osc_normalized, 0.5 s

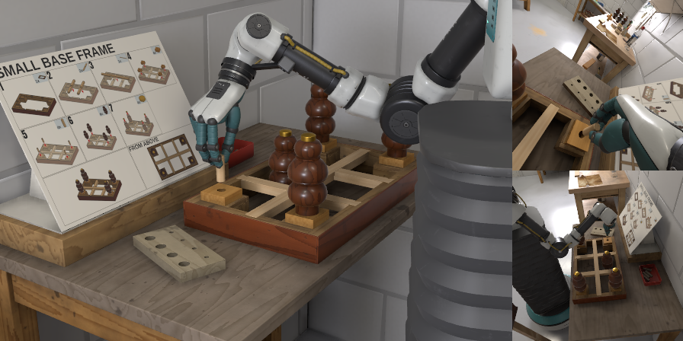R 494 -242 129, 0 0 -100, 50 87 0, 7, tips 15 36 124, 24 60 125, 6 56 125, -10 43 55, -22 42 51. Base. Camera 198 1011 566, 17 -93 -34, -98 -18 -1

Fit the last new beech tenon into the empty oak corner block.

[-0.003, -0.010, -0.076, 0.000, 0.000, 0.000, 1.00, 0.000, 0.000, 0.000, 0.000, 0.000, 0.000, 0.000, 0.000, 0.000, 0.000, 0.000, 0.000, 0.000, 0.000, 0.000, 0.000, 0.000, 0.000]
